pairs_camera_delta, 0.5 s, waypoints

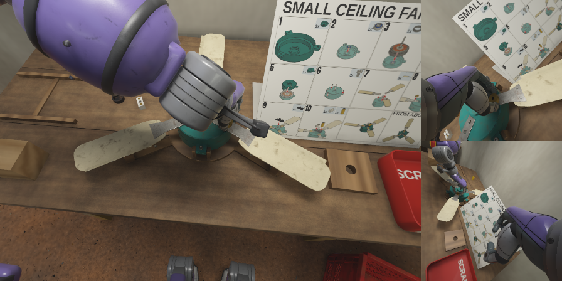R 440 -73 207, 0 48 88, -60 -70 38, 16, tips 17 25 106, 17 69 108, 6 44 74, -10 40 66. L 36 -45 451, 0 47 88, -35 82 -44, 18, tips 15 -31 124, 24 -63 125, 7 -64 125, -10 -43 56. Base. Head 6 61. Camera 469, 0 -48 -88

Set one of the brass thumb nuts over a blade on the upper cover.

R: position x=+0 y=+1 z=+0 grip=+1 thumb thumb_x=+0 thumb_y=+0 thumb_z=+0 index index_x=+0 index_y=+0 index_z=+0 middle middle_x=+0 middle_y=+0 middle_z=+0 ring ring_x=+0 ring_y=+0 ring_z=+0 | L: rotation rx=-0.6 ry=+24.8 rz=+45.8 grip=-15 thumb thumb_x=+1 thumb_y=-16 thumb_z=-5 index index_x=-1 index_y=+7 index_z=-2 middle middle_x=-1 middle_y=+6 middle_z=-3 ring ring_x=+0 ring_y=+0 ring_z=+0 | base forward=+0 left=+0 turn_left=+0.0 | head pan=+0.9 tilt=-0.6
